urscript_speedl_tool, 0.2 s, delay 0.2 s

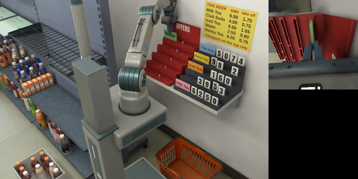R 189 780 1729, 6 100 5, 74 -7 67, 5. Base. Camera 1016, -4 58 81, 100 7 0

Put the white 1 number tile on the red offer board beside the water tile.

speedl(in_tool([0.002, 0.001, 0.001, -0.01, 0.01, 0.01]), a=5)
rq_move(255)
set_base([0.000, 0.000, 0.00])
